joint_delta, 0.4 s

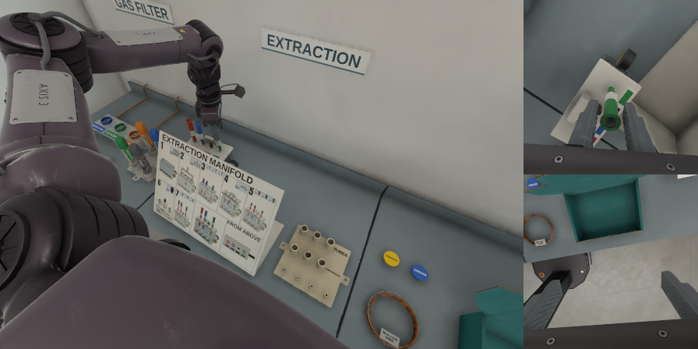R joints 9 143 -11 102 -78 51 99, 351 -485 478, 0 0 -100, 0 -100 0, 110. L joints 114 65 -130 77 -74 14 -131, 489 496 216, 0 0 -100, -78 -63 0, 27. Torso joints 882. Base. Head 36 52. Camera 116 44 726, 50 36 -79, 59 -81 0

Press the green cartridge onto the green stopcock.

R501499499501500499500500 L544503513505444502491540 E500500
